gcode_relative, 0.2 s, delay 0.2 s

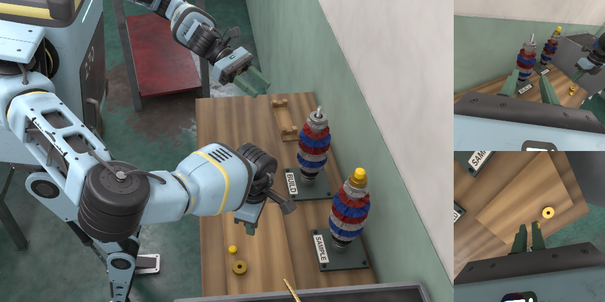R 460 -320 116, 0 0 -100, -37 -93 0, 12. L 493 19 260, 71 -63 -31, -66 -75 1, 43. Base. Camera 412 -938 971, -1 71 -70, 100 -1 -2

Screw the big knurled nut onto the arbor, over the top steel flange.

T1 G91 G1 X-10.9 Y-18.8 Z-20.7 A0.0 B0.0 C0.0 S43.5
